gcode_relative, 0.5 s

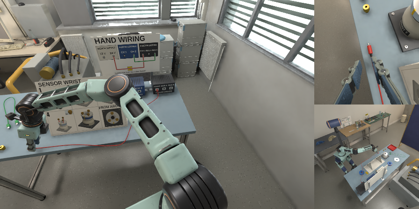R 542 514 61, 10 46 -88, 97 -25 -2, 28. Base. Camera -5 102 668, 65 -28 -70, -40 -92 0

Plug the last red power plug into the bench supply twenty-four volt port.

G91 G1 X17.1 Y21.0 Z-15.3 A-0.1 B-0.3 C-1.3 S27.7
